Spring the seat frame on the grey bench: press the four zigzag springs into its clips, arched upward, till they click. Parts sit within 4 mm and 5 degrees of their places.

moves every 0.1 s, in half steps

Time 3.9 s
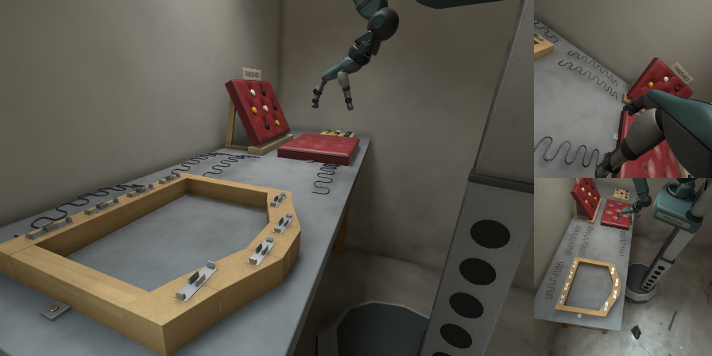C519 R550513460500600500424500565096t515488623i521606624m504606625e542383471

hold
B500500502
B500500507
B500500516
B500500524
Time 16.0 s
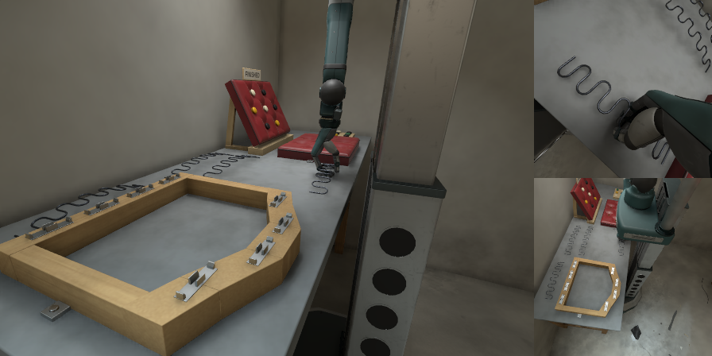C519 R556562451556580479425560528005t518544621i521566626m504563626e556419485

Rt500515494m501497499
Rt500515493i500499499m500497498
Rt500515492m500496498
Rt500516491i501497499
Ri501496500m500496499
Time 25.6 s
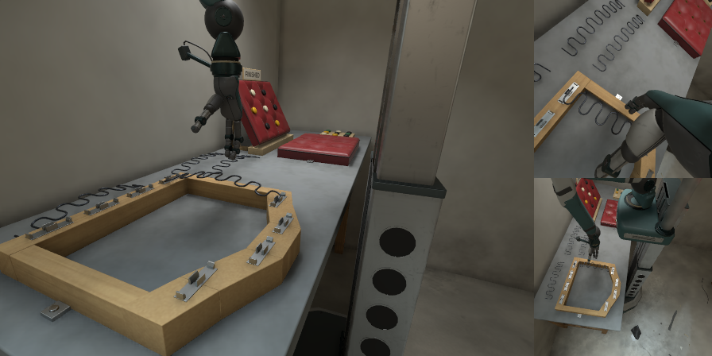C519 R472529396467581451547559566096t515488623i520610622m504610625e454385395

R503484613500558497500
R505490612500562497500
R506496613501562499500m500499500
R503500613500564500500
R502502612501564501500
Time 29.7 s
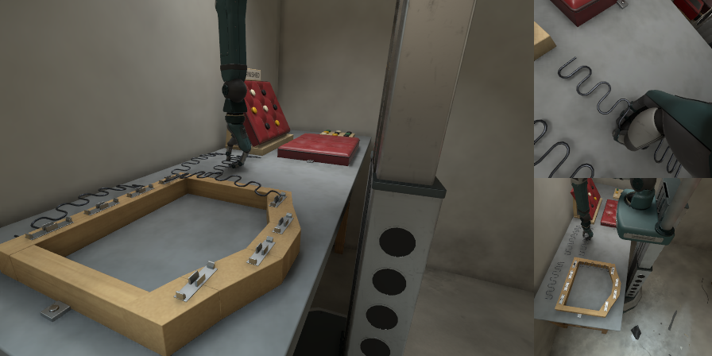C519 R469563476445580525573560467006t518543621i521566625m504563625e479415466

Rt501515494i500500501m500498500
Rt501514493
Rt500515493i500499501m500498499
Rt500515492i500497500
Ri500495499m500496498
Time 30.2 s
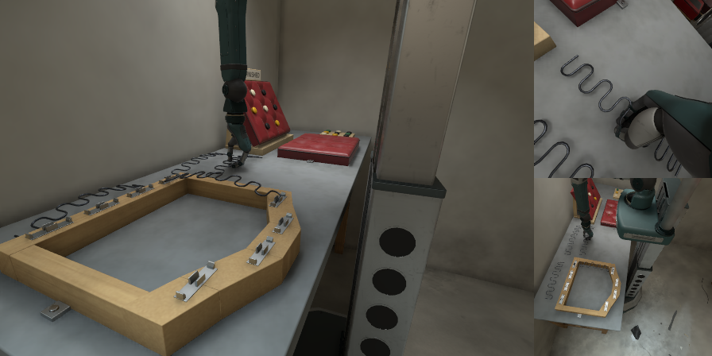C519 R469562476445580525573560467002t517548620i521567626m504563625e479415466

R500502500t499514492
hold
R500498500
R500490500
R500478500
R500458500
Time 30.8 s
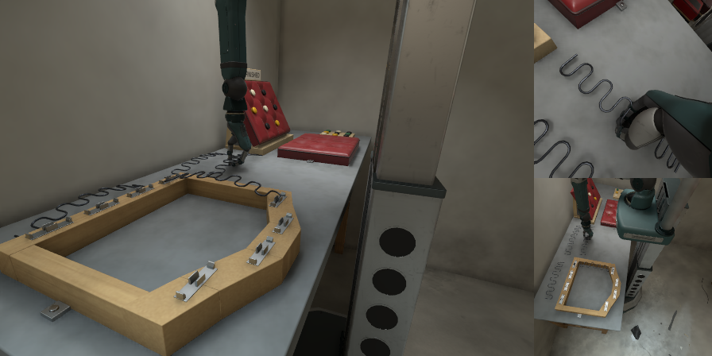C519 R469560477445580525573560467001t516548619i521566626m504562625e479413466

R500440494
R499426477500496500500
R497420455500490500500
R497422428499478499500
R496432402499464499500
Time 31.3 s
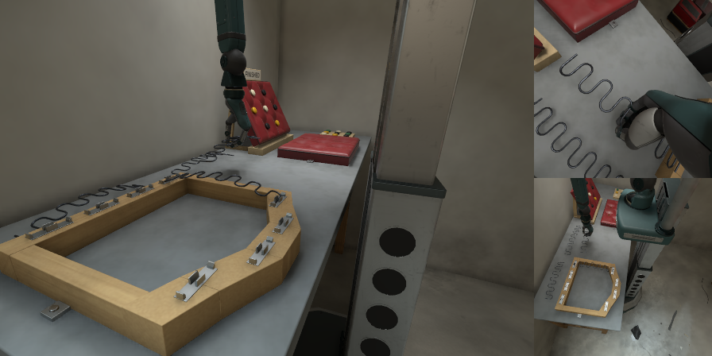C519 R469541467443580520575560473001t516548619i521566626m504562625e475394461

R495446388499454499500
R496456384499450499500
R495466383497446497500
R495474380497444497500
R495480380499442499500
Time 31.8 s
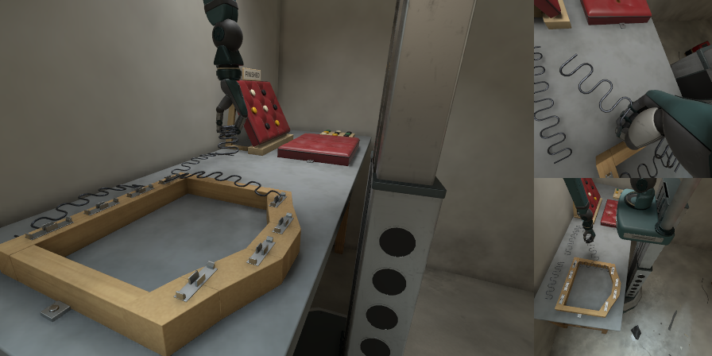C519 R468530434442581491580559510001t516548619i521566626m504562625e462383438

R493486379499442499500
R492490377499440499500
R492494377500440500500
R493498379500442500500
R492502377500442503500
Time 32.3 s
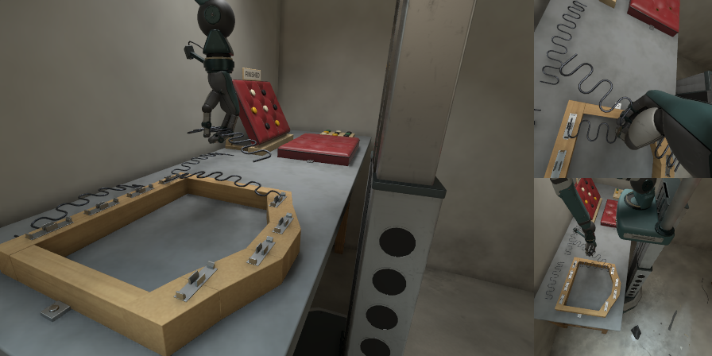C519 R466527400455581462564558550001t516548619i521566626m504562625e455382402

R490508376500444503500
R490514379500448503500
R491522390500456503500
R492526407499466501500
R495530437499480501500
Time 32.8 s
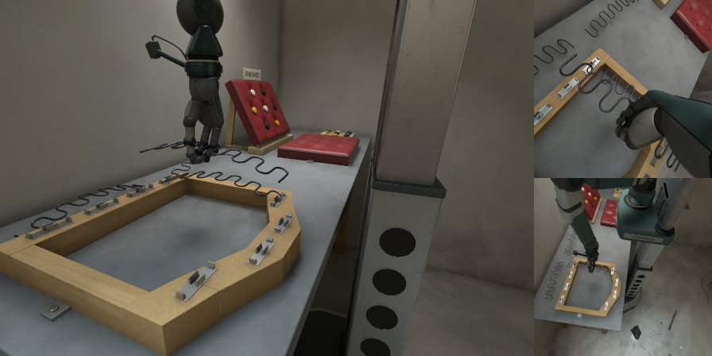C519 R465532369474580446536560572001t516548619i521566625m504562625e461385370

R498530463499492501500
R498518485
R498506496
hold
hold
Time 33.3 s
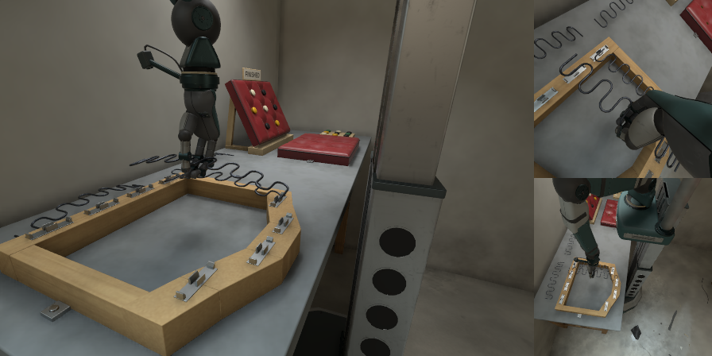C519 R465536364475580445533560573001t516548619i521566625m504562625e462389365

R500514500
R499528499
R499536499501502499500
R500540500
R499538501
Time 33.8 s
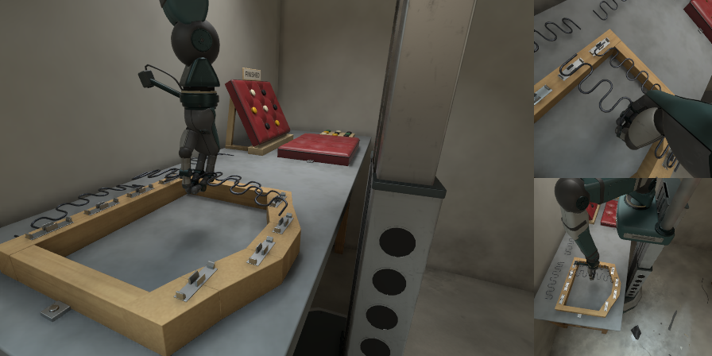C519 R464544363475580446534560573001t516548619i521566625m504562625e461396364

R499530501
R500522500
R501518501
R500514500
R500510500
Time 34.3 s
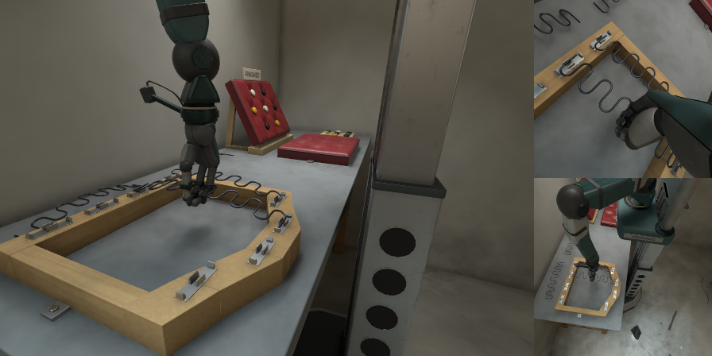C519 R464550363475580446534560573001t516548619i521566625m504562625e461403364

R501510501
R499512501
R499508501
hold
hold
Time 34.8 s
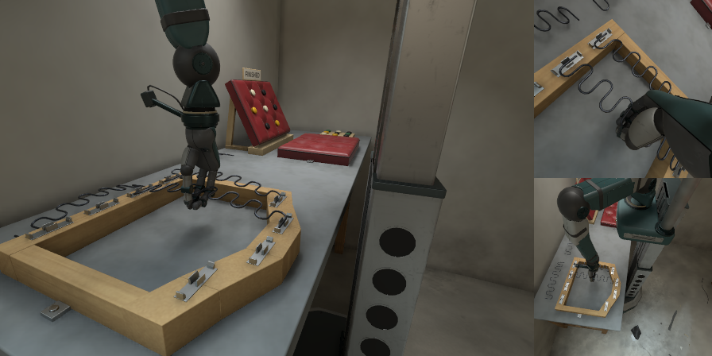C519 R464551364475580446534560573000t515549619i521565625m504562625e460405364

Rt497491502i499505500m500504499
Rt497489502i499509501m500506500
Rt497487503i499509501m501509503
R499502499t496483505i499509501m501509503
Rt496482504i499509501m501509503
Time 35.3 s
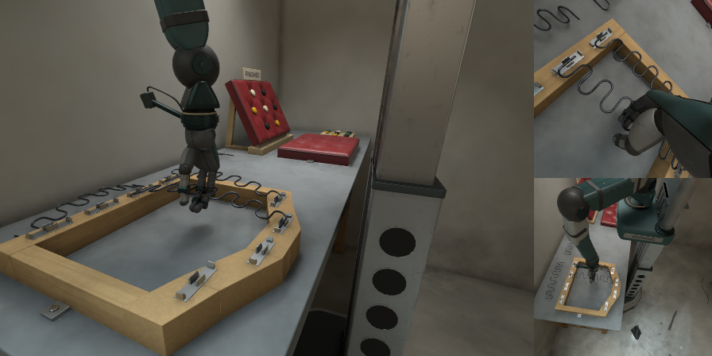C519 R464552364475580446534560573026t511532623i519576627m505572627e460405364

Rt496482503i500509500m500509502
Rt496482501i501509500m499509502
Rt496482500i501509500m499509501
Rt497484500i501507500m499509501
Rt498488499i501506500m500508500
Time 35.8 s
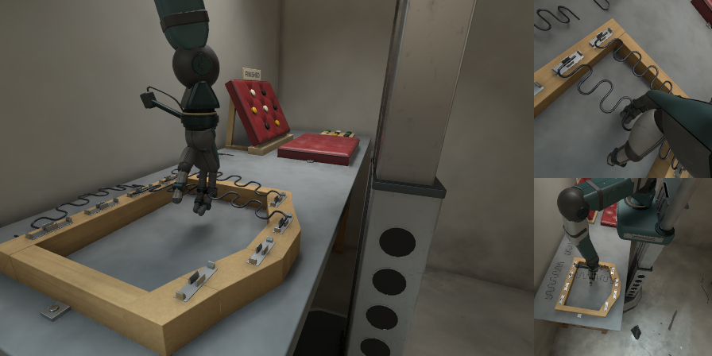C519 R464552364475580446534560573066t506506625i520589627m504585629e460405364

Rt499489499i501506500m500508500
Rt499490498m500507499
R501498501t510491500i501509499m500512497
R503486505t511489498i500512497m500515496
R505472512t509492499
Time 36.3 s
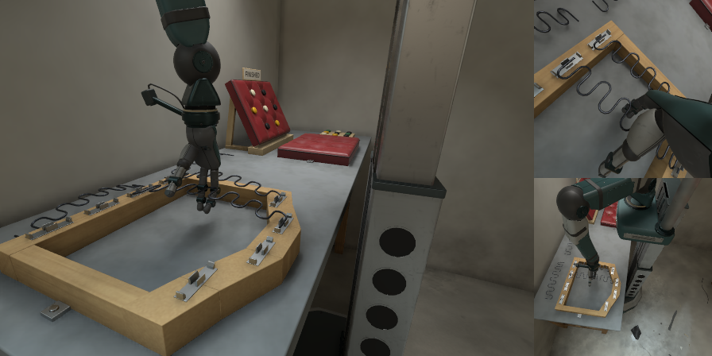C519 R465550364475580446534560573096t514491624i521603625m504602626e460404365

R505462515
R507460519i500503499
R507458519500498500500m500501500
R505458515
R500460506
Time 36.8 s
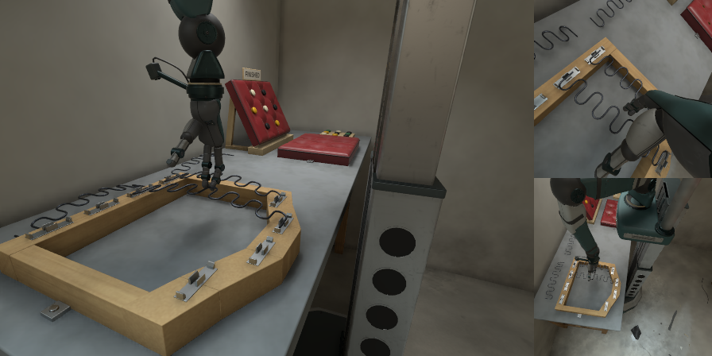C519 R466539369476580445533560573096t515487623i521606624m504606625e459394369

R497464495499500501500
R489474477
R482486463
R484502464
R489516474
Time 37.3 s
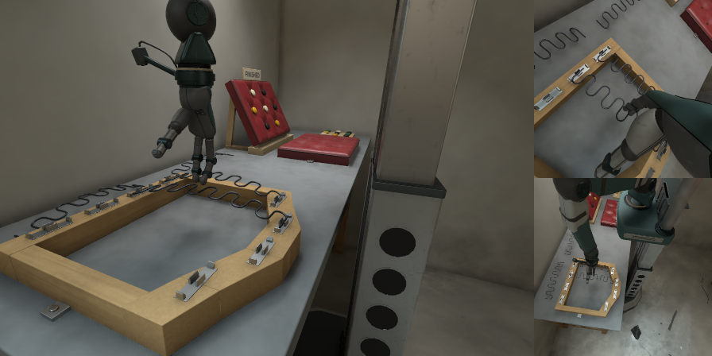C519 R463535362475580445533560573096t515487623i521606624m504606625e462387365

R494524486
R498524496
R499524499
R497528497m499504500
R497528495i500504499m499506500
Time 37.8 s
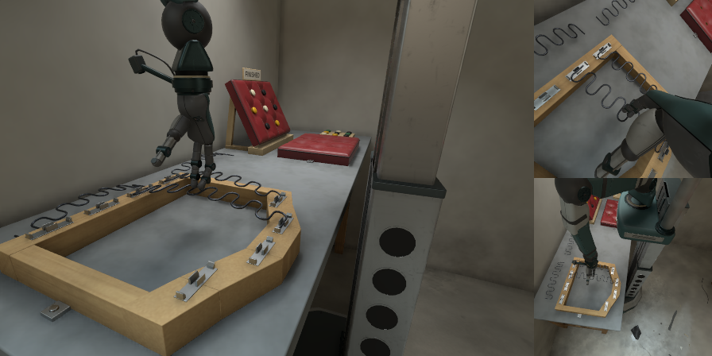C519 R463538362477581446534559574096t515487623i521601626m505600626e462390364

Ri500506498m499508500
Ri500508497m499510499
Ri500509497m499511499
Ri500510496m499512498
R495526490496500507500i500511496m498513499
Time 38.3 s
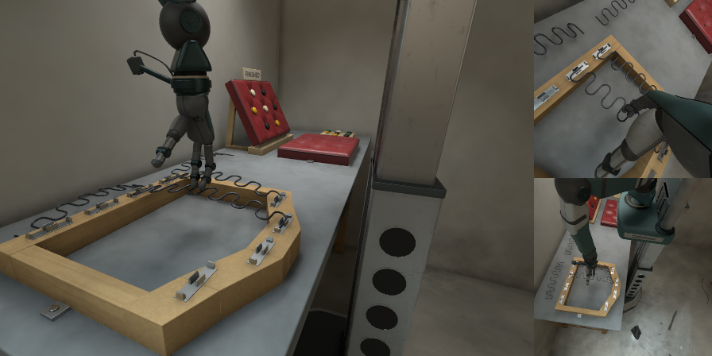C519 R463538362478582447535558574096t515487623i521601626m505601625e462390364

Ri500511496m498514499
R495522490i500512495m498515498
R497504492i500512495m498515498
R497484497i500512495m498516498
R496468526496506507500i500505498
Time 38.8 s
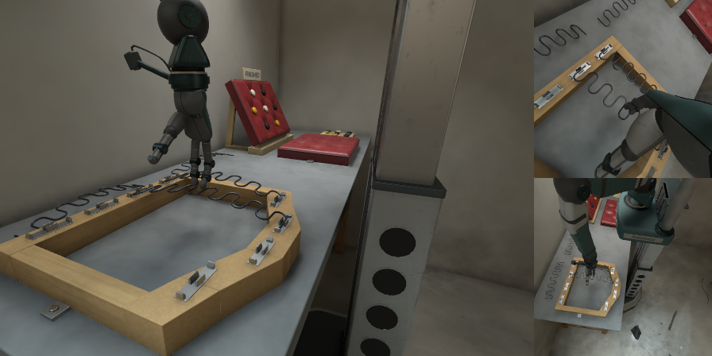C519 R462535361477581446534559574096t515487623i521611622m503615624e463389364

R495458560497512506500i500498501m500506499
R492464587499524501500i500495502m501493501
R489478600500534500500i500495502m501490502
R489486600500538500500m501491501
R490490595501538499500
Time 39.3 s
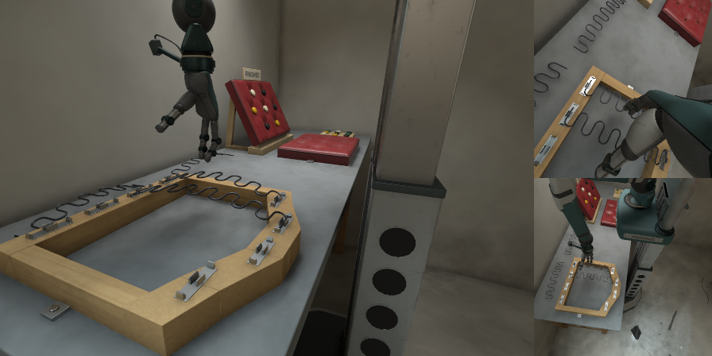C519 R459528386463580454552559562096t515487623i521606624m504608625e457381385

R490494593501538499500
R491496591500538500500m500499500
R489496590500540500500
R491498588500540500500
R491500588500538500500
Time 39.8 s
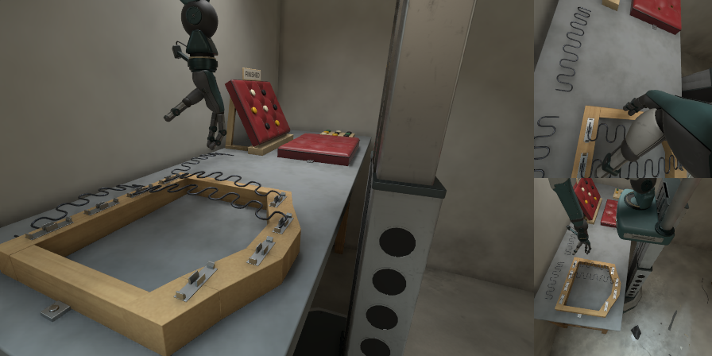C519 R456527411449581470570559539096t515488623i521606624m504607625e456380411

R489500587500538500500
R488502586500540500500
R489504587501540501500
R489504587500538503500
R489504587501538501500
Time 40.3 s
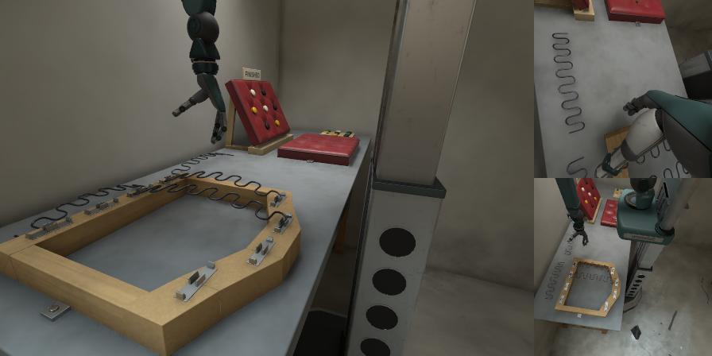C519 R452527436441580490579560512096t515488623i521606624m504607625e460380432

R488506588501538501500
R488508588501538501500
R487510590501538501500
R485512591501540501500
R487516596501540501500
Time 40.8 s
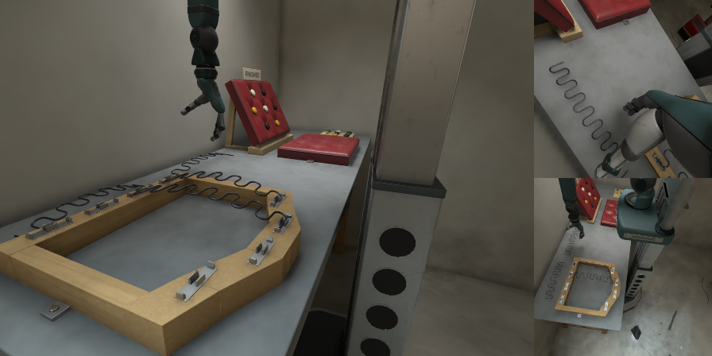C519 R449530461441580513578560483096t515488623i521606624m504607625e467383447

R486520597500536500500
R488526588500530500500
R489530576500524500500
R493532553500514500500
R496530529
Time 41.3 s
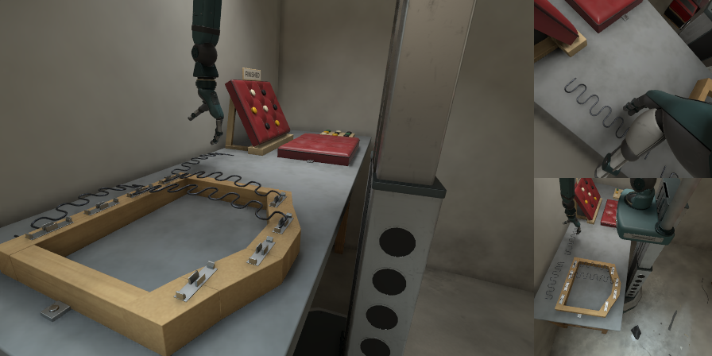C519 R446538481445580525573560467096t515488623i521606624m504607625e472393457

R498518511
hold
hold
R501504499t500503501i500498501m500498500
R505532497t500516501i500484501m500487500
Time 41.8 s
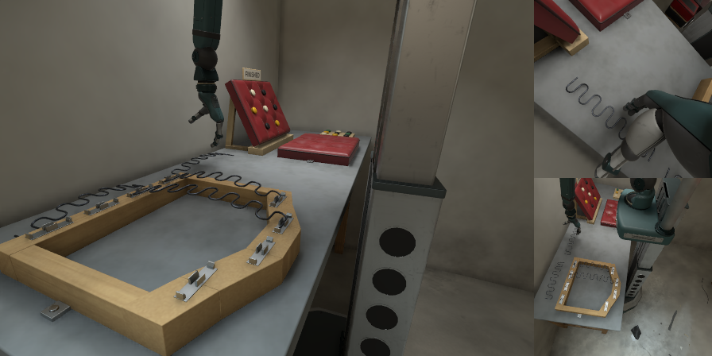C519 R446540482445580525573560467096t515489623i521605624m504605625e472396458

R507560495i500485501
R510570495t500513500i500488500m500487500
R510564495t500510500i500490500m500488501
R504552498t500513500i500488500m500488500
R493542502t500513500i500488500m500488500
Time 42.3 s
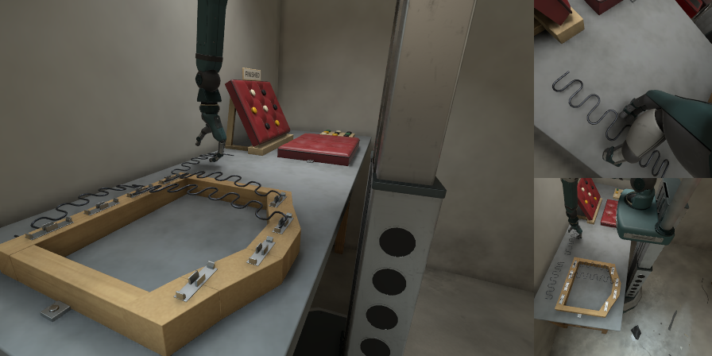C519 R448556481445580525573560467057t515511624i521582626m504584625e472411459

R483530507t500511500i500489500m500488500
R481522510t500510500i500490500m500488500
R482516508i500495500m500495500
R486514506t500502500i500496500m500495500
R490510505t500499500i500499500m500499500
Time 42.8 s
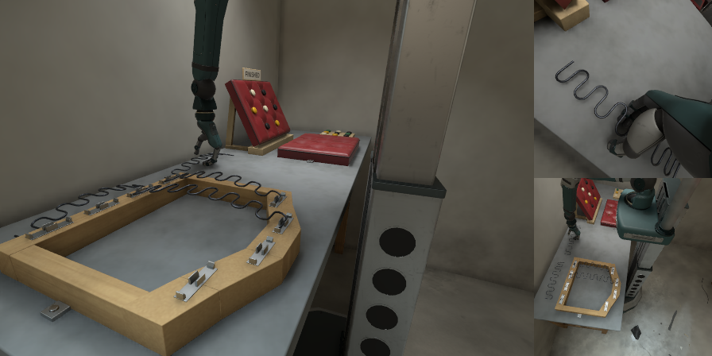C519 R443562483445580525573560467035t515522624i521571626m504572625e472419457

R493508502t500503499i500496499m500497499
R496506502t501510498i500492498m500497499
Rt501516496i500488497m500495499
Rt501514497
Rt499494502i500506502m500503502
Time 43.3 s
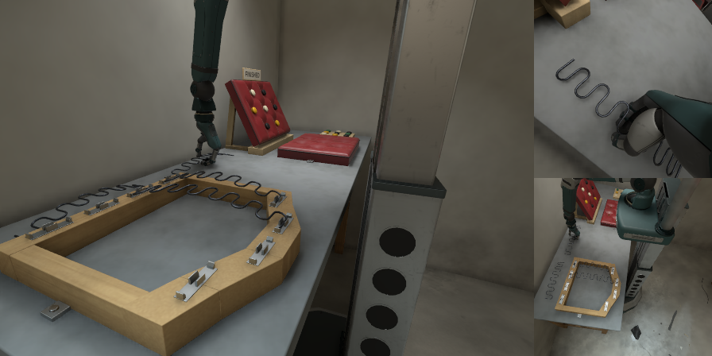C519 R443563483445580525573560467012t516535621i521560623m504565624e472420457

Rt500500503i500504502m500500502
Rt501507500i500504502m500497501
Rt502513497i500501501m500496501
Rt502515496m500496501
Rt502515494i500501500m500497500
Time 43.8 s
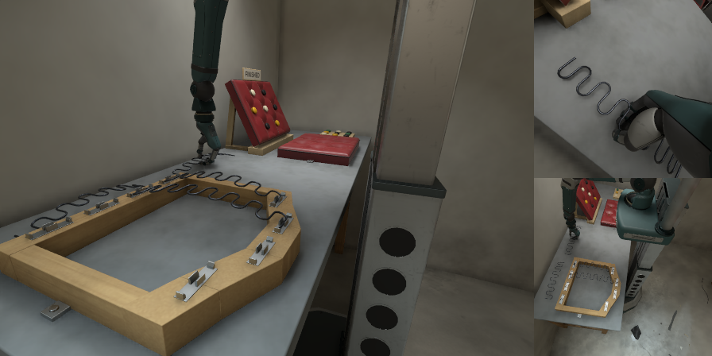C519 R443563483445580525573560467007t517542622i521566626m504562626e472420457

Rt502515494m500499500
R500500500t501515492i501499499m500500499
Rt500515492i501498499
Ri501497499m500499498
Rt499513494i501496500m500497498
Rt498510495m499495498
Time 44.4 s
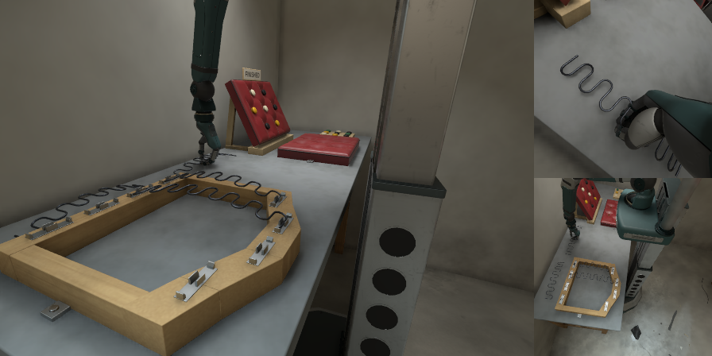C519 R443563483445580525573560467002t517548619i522567625m504563624e472420457

hold
hold
R500492500
R500480500
R500462500
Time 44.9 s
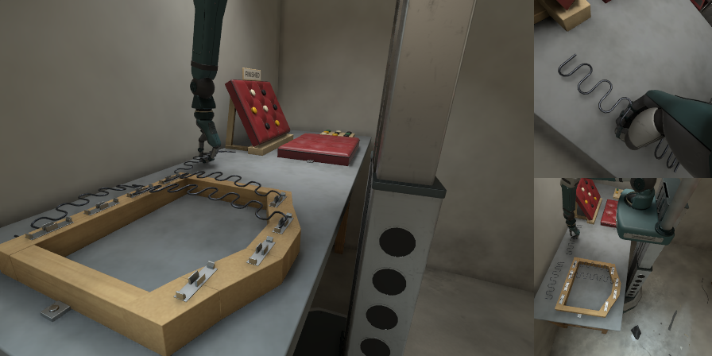C519 R443561483445580525573560467001t516547620i522566625m504561624e472418457

R501448496t500509497m501501502
R501434484500498500500t500507498m501500501
R502428464500496500500m502499501
R505430440500488500500i500499500m501497501
R508438419500480500500t500508497
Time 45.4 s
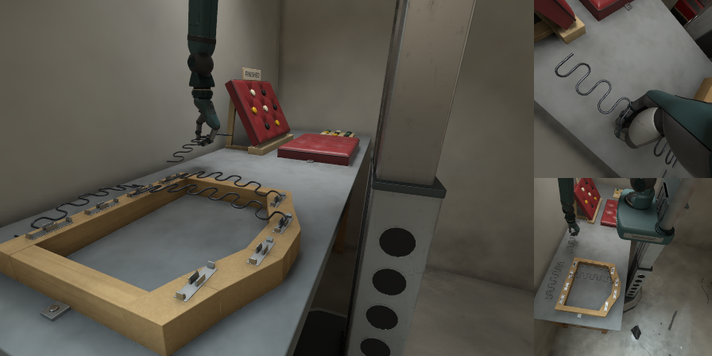C519 R444542473443579522574561472002t516546621i522565625m506563626e469399455

R509450406500472500500m499496500
R510458402500468500500
R511466397499464499500
R510472396499462499500
R510478396499462499500
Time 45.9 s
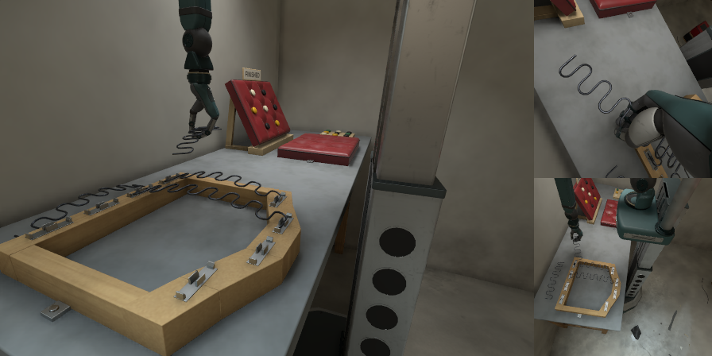C519 R446532445440580503580561497002t516546621i522565625m505561626e462386440

R510480396499462499500
R510484399500462497500
R509486400500462497500
R509488400499460499500
R509490400500462500500
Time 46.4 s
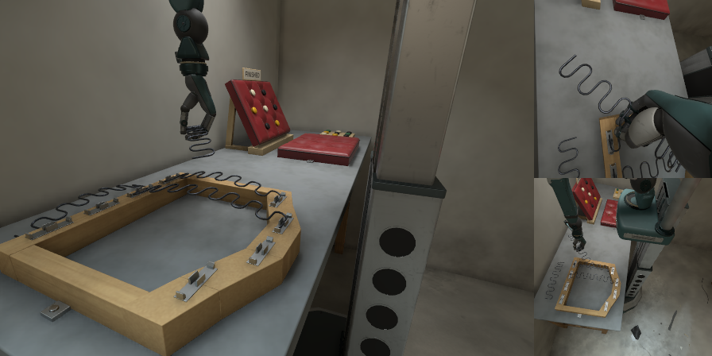C519 R448529420443580483577560522002t516546621i522565625m505561626e456381419

R509494400500462500500
R509494400500462500500
R509496400500462500500
R507498399500462500500
R508500398500462500500
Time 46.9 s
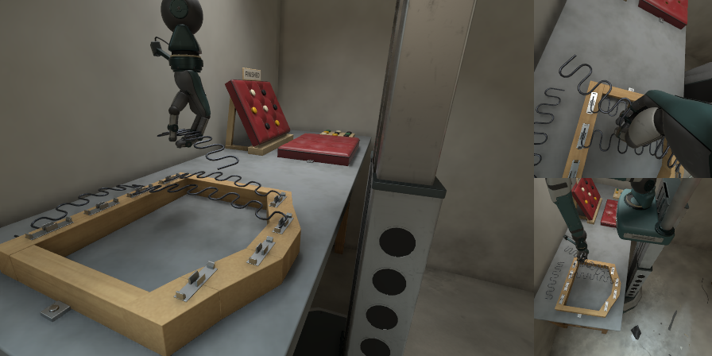C519 R451528389453580463563560550002t516546621i522565625m505561626e456380393

R507502396500460500500
R507504396500460500500
R507506393500462500500
R507510393499464501500
R508514395499466501500
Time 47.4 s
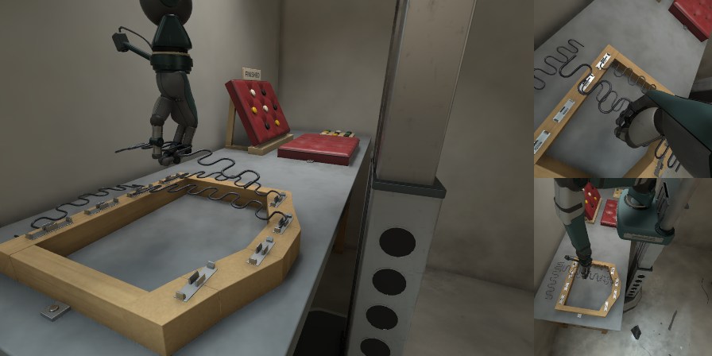C519 R454530359469580449542560568002t516546621i522565625m505561626e463382368

R507518405500472500500
R507522420500480500500
R503524446499488501500
R503524470
R501514487
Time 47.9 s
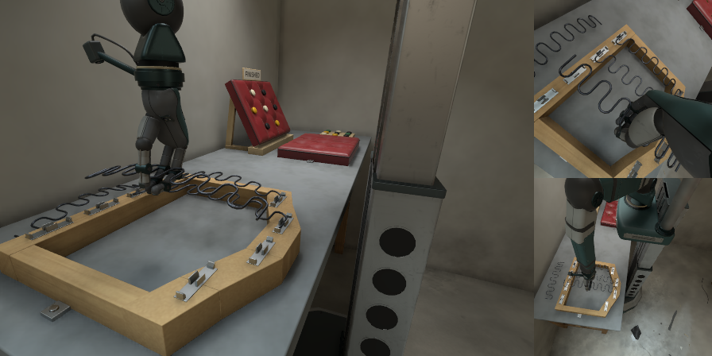C519 R456536343475580445532560573002t516546621i522565625m505561626e469388354

R500504497500500500500
R500500500
hold
R500502500
R499512501
R500526503499502501500
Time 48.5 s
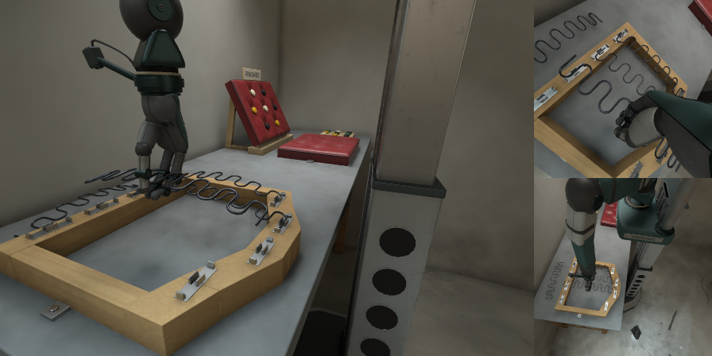C519 R455538343475580445532560573002t516546621i522565625m505561626e469390354

R500536503499504501500
R500538500499504501500
R501534501
R501528501
R501522501
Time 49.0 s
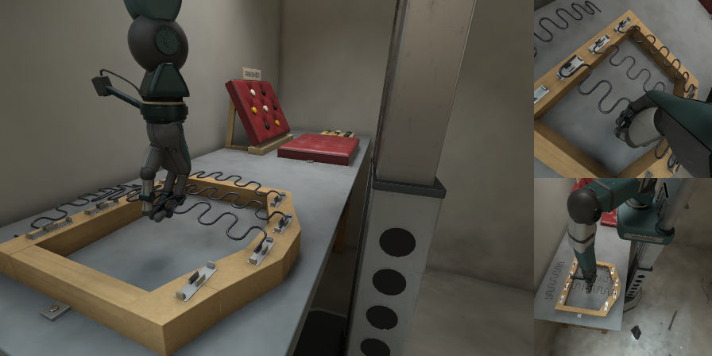C519 R455547343473579445533561572002t516546621i522565625m505561626e468399353

R500518500
R500514500
R499510501
R499512501
R499514501
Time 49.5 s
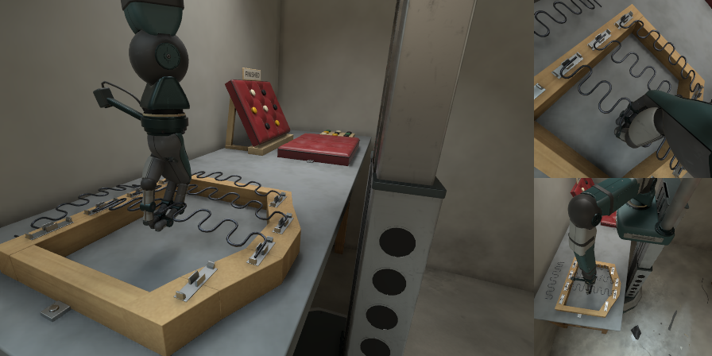C519 R455551343473579445533561572001t516546621i522565625m505561626e467403353

hold
R500504500
hold
hold
Rt497489503i500505500m500505500
